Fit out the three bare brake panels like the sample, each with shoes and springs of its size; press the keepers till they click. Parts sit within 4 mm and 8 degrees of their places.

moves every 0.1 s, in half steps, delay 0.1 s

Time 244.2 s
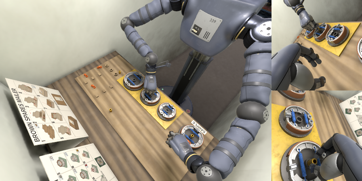C556 R531681367500600501501501400004t515532624i516558625m507545563r490543556l478542551e490621461 L549665284483597517524521405031t515476624i524430625m507430626r490460566l478461560e617617303

R497502497
hold
R500504500
R500506500
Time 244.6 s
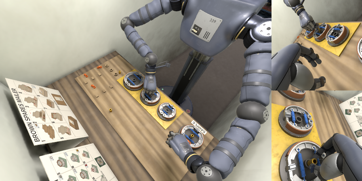C556 R530681367500600500502500400004t515532624i516558625m507545563r490543556l478542551e490621461 L549665284483597517524521405031t515476624i524430625m507430626r490460566l478461560e617617303

R500508500
R500506500
R501506502
R499506503
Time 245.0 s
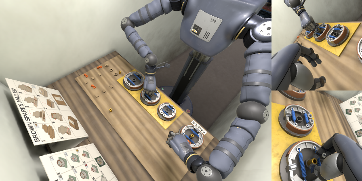C556 R530683366500600500502500400004t515532624i516558625m507545563r490543556l478542551e491622461 L549665284483597517524521405031t515476624i524430625m507430626r490460566l478461560e617616303

hold
hold
R498508501t502517494i503483493
R499512503t503526489i505474487r500500501
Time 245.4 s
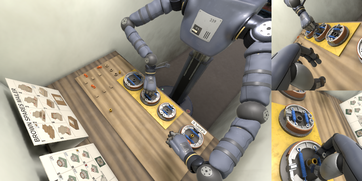C556 R530683366500600499502499400004t515532623i516558625m507545563r490543556l478542551e491622461 L549665284483597517524521405031t515476624i524430625m507430626r490460566l478461560e617617303

R497516503t504529488i506472486
R496520506i506471486
R496524506i506471485r500500499
R496528506
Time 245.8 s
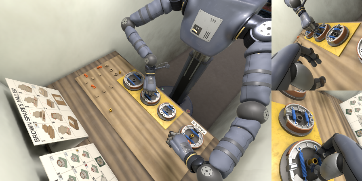C556 R530684366500600499502499400003t515533623i516557625m507545563r490543557l478542551e491622461 L549664284483597517524521405031t515476624i524430625m507430626r490460566l478461560e617616303

R496530506
R498530505
R498528505
hold
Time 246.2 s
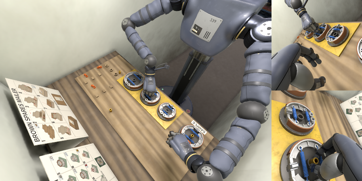C556 R530686366500600498502498400003t515533623i516557625m507545563r490543556l478542551e492623461 L549665284483597517524521405031t515476624i524430625m507430626r490460566l478461560e617617303

R498516505
R499510503
R499504503
R501498502
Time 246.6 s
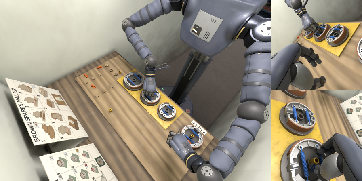C556 R530686366500600499502499400003t515533623i516557625m507545563r490543556l478542551e492623461 L549665284483597517524521405031t515476624i524430625m507430626r490460566l478461560e617617303

hold
hold
hold
hold
Rt503522492i504478490
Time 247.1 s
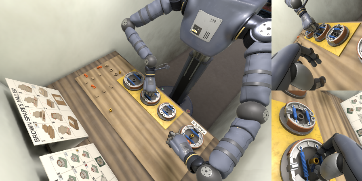C556 R530686366500600500502500400004t515533624i517558625m507545563r490543556l478542551e491623461 L549665284483597517524521405031t515476624i524430625m507430626r490460566l478461560e617617303

Rt501508498i501492498
Rt500499500i500501500
Rt500498500i499502500
R500500500t500497500i499503500
Rt500496500i499503500
hold
Rt500498500i500503500m500500502r500499502l500499501
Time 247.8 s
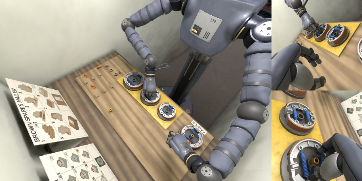C556 R530686366500600500502500400009t514529624i515561625m507545563r490543556l478542551e491623461 L549665284483597517524521405031t515476624i524430625m507430626r490460566l478461560e617617303

Ri500503500m500499505r500498504l500498503
Rm499498507r500499503l501498506
Rt501500501m499499504r500499506l501499503
Ri500501500
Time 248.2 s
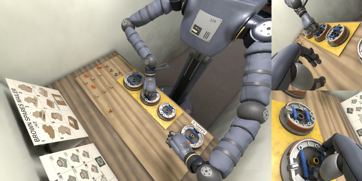C556 R530685366500600500502500400012t514528624i515565625m507544568r490541559l478540554e491623461 L549665284483597517524521405031t515476624i524430625m507430626r490460566l478461560e617617303

R500496500m500500502l500500502
R500480500r500500502
R495460504500496500500r500500502
R474452515500480500500m500500502l500500502e470444516
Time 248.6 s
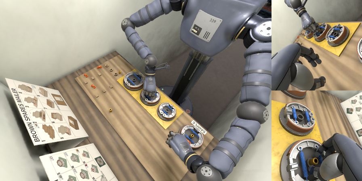C556 R530684366500600500502500400012t515528625i515566625m506543570r490541564l478540557e491623461 L549665284483597517524521405031t515476624i524430625m507430626r490460566l478461560e617617303

R448456531500464500500m500500502r500500502e459416533
R427472548500460500500m500500502
R415490562500462500500m500500502l501499501
R411498569500468500500
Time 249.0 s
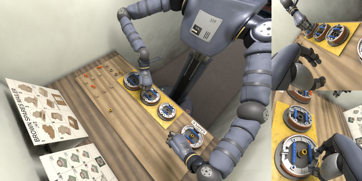C556 R521675373500600500523500403012t515528625i515566625m506543573r490541566l478540559e484608468 L549665284483597517524521405031t515476624i524430625m507430626r490460566l478461560e617617303

R412498571500472500500
R415498572500474500500
R416500572502476499500
R419500573502478499500
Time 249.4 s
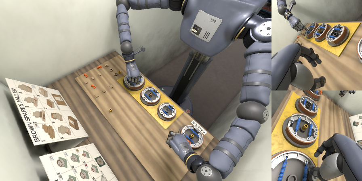C556 R502675388499600499544500410012t515528625i515566625m506543574r490541566l479539560e484597482 L549665284483597517524521405031t515476624i524430625m507430626r490460566l478461560e617617303

R420500575500480500500
R420502575500480500500
R422504574500482500500
R428506567500484500500e506496515
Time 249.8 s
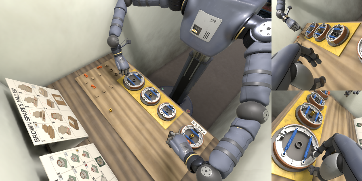C556 R484675404500600500556500417012t515528625i515566625m506543574r490541566l479539560e487595492 L549665284483597517524521405031t515476624i524430625m507430626r490460566l478461560e617617303

R438510557502486499500e502494506
R457520538502488499500
R477528522
R491522510501496502500
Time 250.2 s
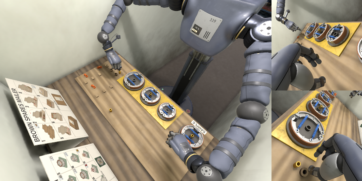C556 R472677417500600500565499424012t515528625i515566625m506543574r490541566l479539560e488595494 L549665284483597517524521405031t515476624i524430625m507430626r490460566l478461560e617616303

hold
hold
hold
hold
